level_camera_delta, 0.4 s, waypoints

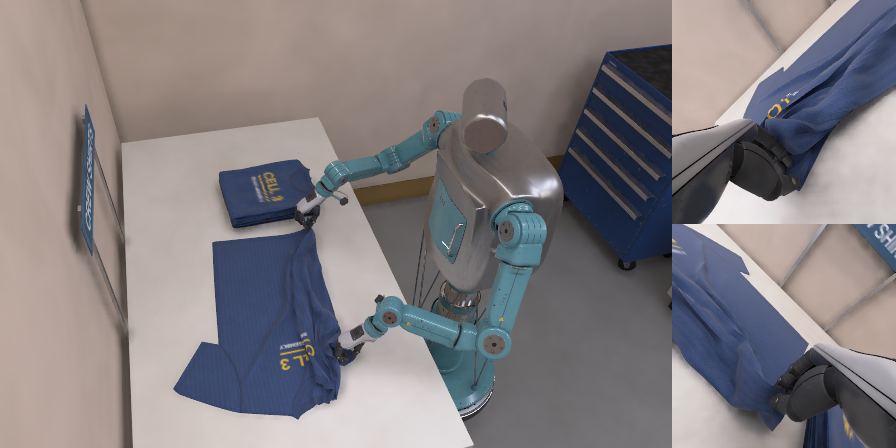R -46 1377 1407, 0 100 0, -96 0 -28, 0, tips 15 38 124, 21 53 126, 3 52 124. L 95 1441 924, 0 100 0, 96 0 28, 12, tips 15 -33 125, 21 -60 125, 4 -60 125. Base. Camera 2258, 3 70 72, 100 -4 0

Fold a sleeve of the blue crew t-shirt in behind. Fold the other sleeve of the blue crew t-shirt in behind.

R500500500t504530486i498479490m501493496 L519502503500500500501t500500500i501499501m500500500
